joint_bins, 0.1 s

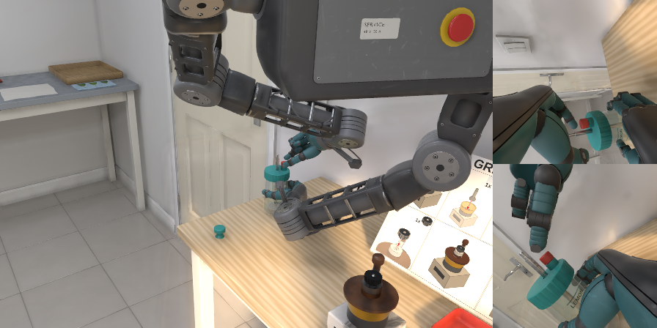R joints 1 -4 -52 54 86 66 21, 450 7 68, 90 37 -24, 39 -92 1, 59, tips 15 10 124, 21 83 126, 5 84 125, -12 85 121. L joints 53 1 -109 86 3 -107 58, 419 -11 169, 28 73 -62, -93 37 1, 21, tips 15 -22 125, 15 -72 126, 6 -44 74, -10 -40 66. Torso joints 618. Base. Camera -594 312 635, 89 -19 -41, -20 -98 1

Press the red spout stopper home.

128 128 128 128 128 128 128 116 128 128 128 128 128 128 128 128 128 128 128 128 128 128 128 128 128 128 128 54 128 128 128 128 128 128 128 128 128 128 128 128 128 128 128 128
